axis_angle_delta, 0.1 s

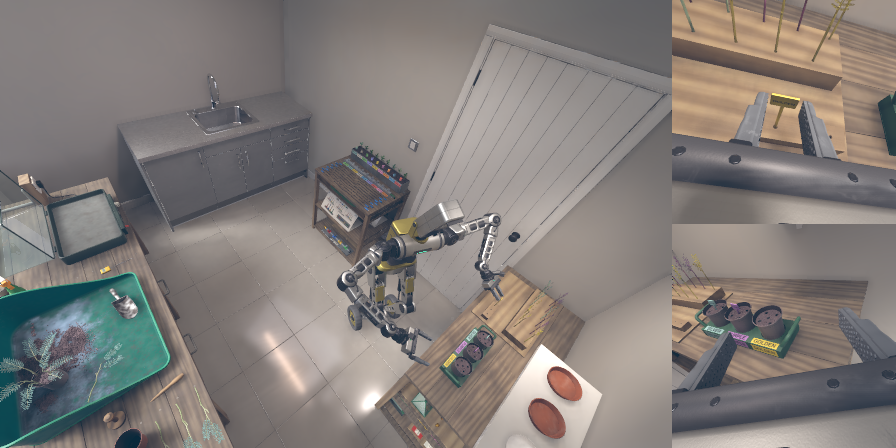R 568 -209 187, 61 75 -26, 77 -63 0, 110. L 404 454 70, 81 30 -50, 35 -94 0, 34. Base. Camera 805 -892 1475, -62 30 -73, 33 94 11

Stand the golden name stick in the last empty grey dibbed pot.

right position: 0.0 0.0 0.0
left position: 1.0 0.3 -0.6; gripper: 3.4
base: 0.0 0.0 0.0
